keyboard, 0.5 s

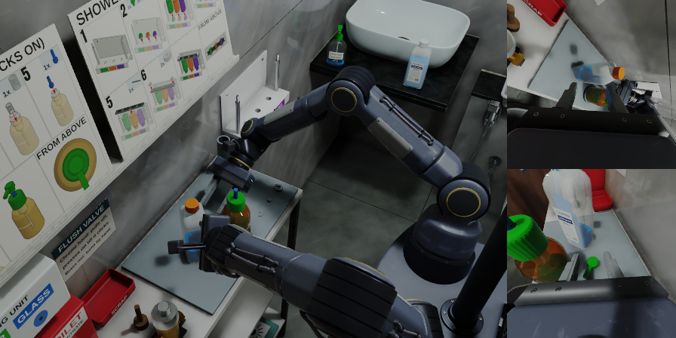R -94 1026 899, -51 52 -69, -80 0 60, 46. L -97 903 695, -31 71 64, 6 -65 75, 55. Base. Camera 1098, 1 70 71, 100 -1 0

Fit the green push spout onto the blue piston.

R> a6 f29 s8 q1
